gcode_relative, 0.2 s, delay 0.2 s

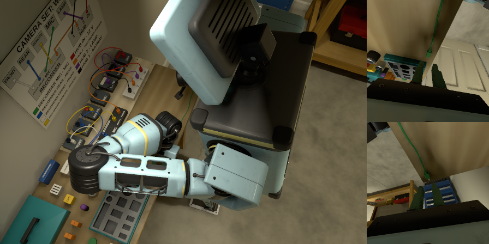R 240 -200 66, -3 -52 -85, 100 -6 1, 21. L 239 217 66, 0 52 -85, -100 0 0, 21. Base. Camera 74 460 1113, 13 -40 -91, -93 -36 3

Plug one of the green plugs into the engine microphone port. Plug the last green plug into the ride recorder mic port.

T1 G91 G1 X-0.3 Y-3.6 Z-15.5 A-4.6 B0.1 C1.3 S20.9
T2 G91 G1 X0.1 Y3.1 Z-15.5 A4.7 B-0.2 C0.1 S20.9
